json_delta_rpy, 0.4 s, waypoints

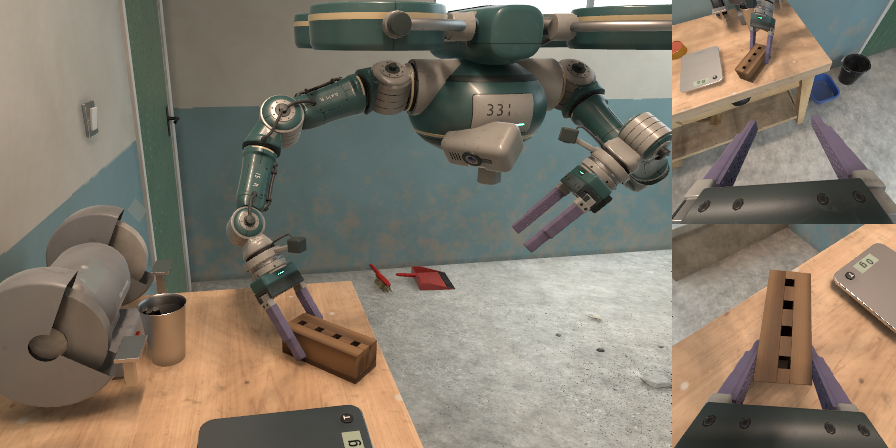R 325 -398 21, 45 44 -78, 70 -71 0, 60. L 329 -36 196, -18 -67 -72, -96 27 -1, 80. Camera 1078 -477 497, -93 15 -33, 16 99 0

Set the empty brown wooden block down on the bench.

{"right": {"position": {"x": 0.8, "y": -0.4, "z": 1.2}, "rotation": {"roll": 0.1, "pitch": -0.3, "yaw": 0.0}, "grip": 0.90}, "left": {"position": {"x": 0.2, "y": -0.3, "z": 0.1}}}
